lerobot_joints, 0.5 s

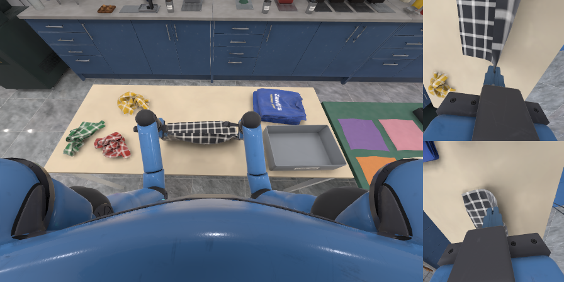R joints -9 5 117 -3 -108 99, 490 -159 171, 25 0 -97, -97 2 -25, 2. L joints 8 6 116 2 -108 -98, 498 264 172, 25 -1 -97, -97 2 -25, 3. Torso joints 743. Base. Head 0 62. Camera 95 0 850, 47 0 -88, 0 -100 0
{"right_j1.pos": -9.3, "right_j2.pos": 5.2, "right_j3.pos": 117.0, "right_j4.pos": -2.7, "right_j5.pos": -107.7, "right_j6.pos": 99.3, "right_grip.pos": 2, "left_j1.pos": 7.7, "left_j2.pos": 6.3, "left_j3.pos": 115.8, "left_j4.pos": 2.3, "left_j5.pos": -107.6, "left_j6.pos": -97.7, "left_grip.pos": 3, "t1.pos": 743.3, "forward.pos": 0.0, "left.pos": 0.0, "turn_left.pos": 0.0, "pan.pos": 0.1, "tilt.pos": 62.0}

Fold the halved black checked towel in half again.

{"right_j1.pos": -9.9, "right_j2.pos": -0.9, "right_j3.pos": 115.9, "right_j4.pos": -1.3, "right_j5.pos": -107.9, "right_j6.pos": 100.5, "right_grip.pos": 4, "left_j1.pos": 8.1, "left_j2.pos": 0.1, "left_j3.pos": 115.1, "left_j4.pos": 0.9, "left_j5.pos": -107.8, "left_j6.pos": -98.7, "left_grip.pos": 4, "t1.pos": 743.3, "forward.pos": 0.0, "left.pos": 0.0, "turn_left.pos": 0.0, "pan.pos": 0.1, "tilt.pos": 62.0}
